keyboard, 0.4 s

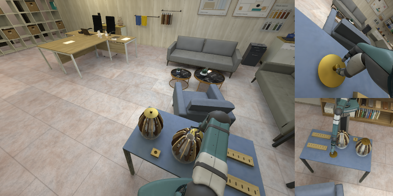R 485 956 603, 0 100 0, 52 0 86, 16, tips 15 25 124, 15 69 125, 6 43 74. Base. Camera 1820, 0 66 75, 100 0 0

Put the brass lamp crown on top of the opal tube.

> f4 s1
